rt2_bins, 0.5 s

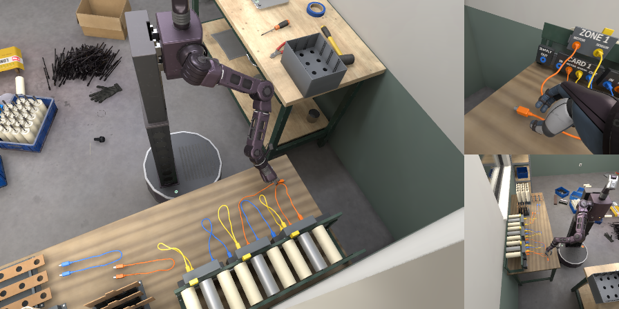R 377 -456 812, 42 9 -90, 20 -98 0, 21, tips 12 22 104, 20 56 105, 6 56 105, -8 34 55, -18 32 50. Base. Camera -98 -1031 2232, 19 45 -87, 96 -26 8

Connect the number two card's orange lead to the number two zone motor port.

0 148 123 113 123 148 121 187 128 128 128 128 128 128 128 128 128 128 128 128 128 128 128 128 128 128
